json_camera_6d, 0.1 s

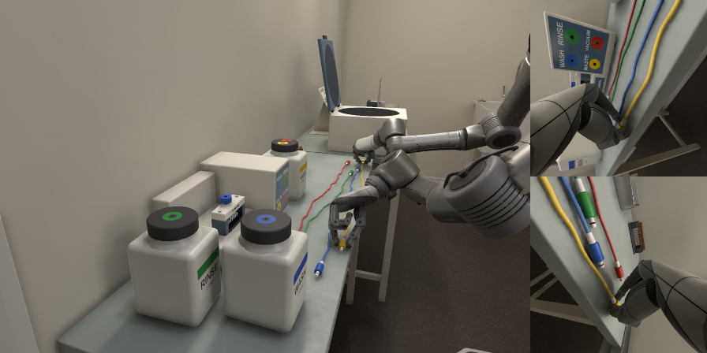R 424 -67 1501, 21 52 83, -94 -11 31, 2, tips 16 37 133, 17 63 135, 7 48 74, -11 44 66. L 193 161 858, -22 92 -33, 95 11 -31, 1, tips 16 -38 134, 17 -64 135, 7 -47 75, -11 -43 66. Base. Camera 452, 0 -94 -33
{"right": {"position": [0.424, -0.067, 1.501], "rotation": [-0.255, 0.847, -0.467, -0.943, -0.111, 0.314], "gripper": 0.002, "thumb": [0.016, 0.037, 0.133], "index": [0.017, 0.063, 0.135], "middle": [0.007, 0.048, 0.074], "ring": [-0.011, 0.044, 0.066]}, "left": {"position": [0.193, 0.161, 0.858], "rotation": [0.245, 0.377, 0.893, 0.945, 0.112, -0.307], "gripper": 0.001, "thumb": [0.016, -0.038, 0.134], "index": [0.017, -0.064, 0.135], "middle": [0.007, -0.047, 0.075], "ring": [-0.011, -0.043, 0.066]}, "base": [0.000, 0.000, 0.000]}

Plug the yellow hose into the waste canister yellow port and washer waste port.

{"right": {"position": [0.422, -0.081, 1.492], "rotation": [-0.255, 0.847, -0.467, -0.943, -0.111, 0.314], "gripper": 0.000, "thumb": [0.020, 0.071, 0.117], "index": [0.024, 0.028, 0.116], "middle": [0.007, 0.048, 0.071], "ring": [-0.011, 0.045, 0.063]}, "left": {"position": [0.193, 0.148, 0.856], "rotation": [0.246, 0.377, 0.893, 0.945, 0.110, -0.307], "gripper": 0.000, "thumb": [0.022, -0.076, 0.115], "index": [0.025, -0.024, 0.113], "middle": [0.007, -0.047, 0.073], "ring": [-0.011, -0.044, 0.063]}, "base": [0.000, 0.000, 0.000]}
